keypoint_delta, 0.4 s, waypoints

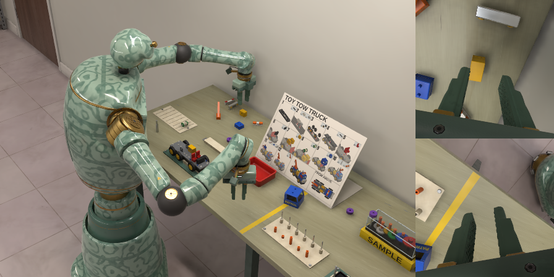R 103 1256 1407, 1 100 0, -100 1 4, 24. L 164 1335 2165, 0 100 0, 74 0 67, 36. Base. Camera 1410, 0 58 81, 100 0 0

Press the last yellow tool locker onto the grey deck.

R500500499500500502500500502 L501509492 B500500499
